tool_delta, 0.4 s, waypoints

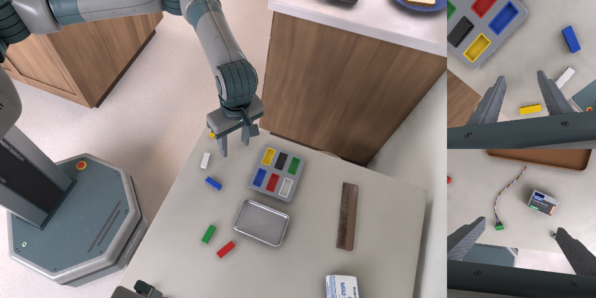R -154 632 -13, 0 100 0, -40 0 -92, 128. L 18 757 435, 0 100 0, -86 0 -51, 57. Camera 791, -1 87 49, 100 1 0

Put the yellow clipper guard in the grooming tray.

R500500500500500500500 L433506496500500494500
